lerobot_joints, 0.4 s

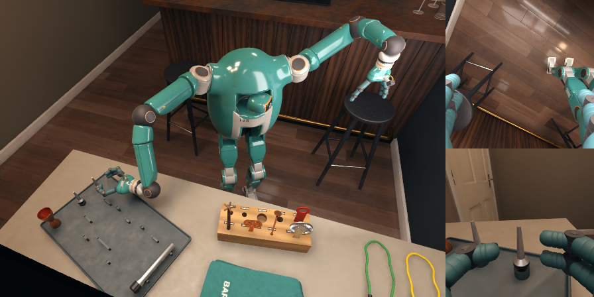R joints 87 70 -133 74 -120 101 59, 325 -715 100, -44 -90 -6, -90 44 -1, 40, tips 0 -29 130, 12 27 131, -12 28 131. L joints 69 126 -45 112 -58 100 -77, 259 479 309, 0 0 -100, 0 -100 0, 126, tips 0 75 145, 12 -74 147, -12 -74 147. Torso joints 484. Base. Camera 1059 -322 1048, -64 12 -76, 19 98 -1
{"right_j1.pos": 86.6, "right_j2.pos": 69.9, "right_j3.pos": -133.3, "right_j4.pos": 74.4, "right_j5.pos": -119.5, "right_j6.pos": 101.4, "right_j7.pos": 58.6, "right_grip.pos": 32, "right_thumb_x.pos": 0.0, "right_thumb_y.pos": -29.0, "right_thumb_z.pos": 129.6, "right_index_x.pos": 11.5, "right_index_y.pos": 27.5, "right_index_z.pos": 130.9, "right_middle_x.pos": -11.5, "right_middle_y.pos": 28.2, "right_middle_z.pos": 130.7, "left_j1.pos": 68.5, "left_j2.pos": 126.5, "left_j3.pos": -44.7, "left_j4.pos": 111.5, "left_j5.pos": -57.6, "left_j6.pos": 99.6, "left_j7.pos": -76.8, "left_grip.pos": 100, "left_thumb_x.pos": 0.0, "left_thumb_y.pos": 75.1, "left_thumb_z.pos": 145.4, "left_index_x.pos": 11.5, "left_index_y.pos": -74.1, "left_index_z.pos": 146.5, "left_middle_x.pos": -11.5, "left_middle_y.pos": -74.1, "left_middle_z.pos": 146.5, "t1.pos": 484.2, "forward.pos": 0.0, "left.pos": 0.0, "turn_left.pos": 0.0}

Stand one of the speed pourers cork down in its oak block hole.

{"right_j1.pos": 83.8, "right_j2.pos": 71.8, "right_j3.pos": -129.9, "right_j4.pos": 74.3, "right_j5.pos": -122.4, "right_j6.pos": 101.7, "right_j7.pos": 57.8, "right_grip.pos": 32, "right_thumb_x.pos": 0.0, "right_thumb_y.pos": -28.9, "right_thumb_z.pos": 129.6, "right_index_x.pos": 11.5, "right_index_y.pos": 27.3, "right_index_z.pos": 130.9, "right_middle_x.pos": -11.5, "right_middle_y.pos": 28.3, "right_middle_z.pos": 130.6, "left_j1.pos": 68.3, "left_j2.pos": 126.2, "left_j3.pos": -44.8, "left_j4.pos": 111.5, "left_j5.pos": -57.7, "left_j6.pos": 99.6, "left_j7.pos": -76.7, "left_grip.pos": 100, "left_thumb_x.pos": 0.0, "left_thumb_y.pos": 75.1, "left_thumb_z.pos": 145.4, "left_index_x.pos": 11.5, "left_index_y.pos": -74.1, "left_index_z.pos": 146.5, "left_middle_x.pos": -11.5, "left_middle_y.pos": -74.1, "left_middle_z.pos": 146.5, "t1.pos": 485.0, "forward.pos": 0.2, "left.pos": -0.1, "turn_left.pos": 0.0}
